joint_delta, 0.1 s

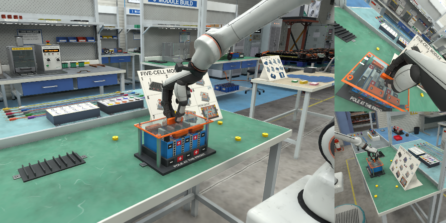R joints -11 -5 125 -22 26 14, 576 102 151, 3 -1 -100, 100 5 3, 12, tips 22 50 176, 34 83 178, 9 83 178, -15 61 79, -31 60 72. Torso joints 496. Base. Camera -107 625 438, 78 -56 -30, -58 -81 1

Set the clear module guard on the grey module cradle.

R500500500500501500511t500492500i500509500m500508500r500500504l501497503 B500500500
